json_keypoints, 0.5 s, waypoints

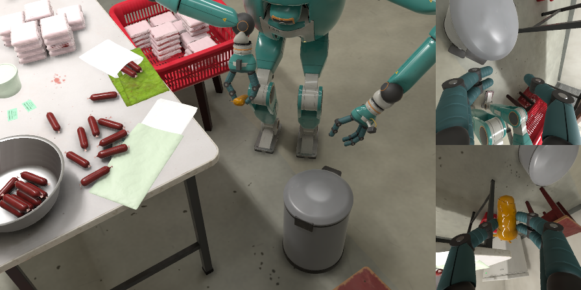R 520 -81 744, 44 4 -90, 6 99 8, 28, tips 0 -24 145, 12 19 146, -12 21 147. L 446 244 539, 26 -60 -75, 23 -72 65, 53, tips 0 36 145, 12 -34 146, -12 -34 146. Camera 1682 236 1848, -63 -23 -74, -25 96 -8
{"right": {"points": [467.1, -85.3, 851.7, 518.8, -104.3, 742.5, 521.9, -56.8, 746.1], "thumb": [0.0, -24.4, 145.0], "index": [11.5, 19.3, 146.2], "middle": [-11.5, 21.4, 146.8]}, "left": {"points": [414.9, 316.7, 629.9, 454.2, 218.2, 563.1, 437.6, 270.5, 515.6], "thumb": [0.0, 35.6, 145.3], "index": [11.5, -34.1, 146.2], "middle": [-11.5, -34.1, 146.2]}}

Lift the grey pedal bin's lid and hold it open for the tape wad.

{"right": {"points": [439.7, -23.9, 678.4, 504.7, -26.4, 576.3, 499.0, 5.8, 577.1], "thumb": [0.0, -11.4, 140.6], "index": [11.5, 10.8, 143.1], "middle": [-11.5, 10.7, 143.1]}, "left": {"points": [367.7, 377.1, 438.3, 427.4, 270.0, 411.7, 409.4, 301.1, 347.6], "thumb": [0.0, 36.2, 145.3], "index": [11.5, -34.7, 146.3], "middle": [-11.5, -34.7, 146.3]}}
